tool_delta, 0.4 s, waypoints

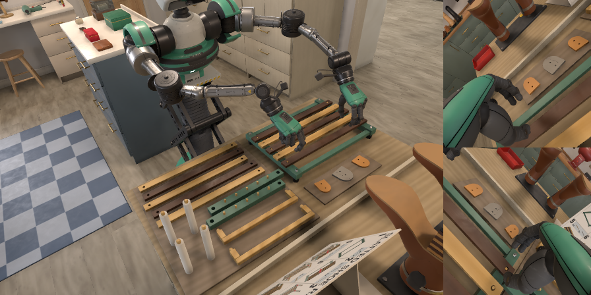R 171 708 819, 1 100 -1, 74 -1 -67, 43, tips 15 18 124, 23 75 126, 7 76 125, -10 40 65, -22 40 58. L 404 704 934, 0 100 0, -40 0 92, 42, tips 15 -18 124, 24 -76 125, 7 -75 126, -10 -41 64, -22 -40 58. Base. Camera 839, -7 65 76, 99 11 0

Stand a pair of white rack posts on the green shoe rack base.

R485481437500500444499t500501500i500500500m500500500r500500501l501499502 L632454442501500526499t500500500i500501500m500500500r500501502l501501502 B500500500
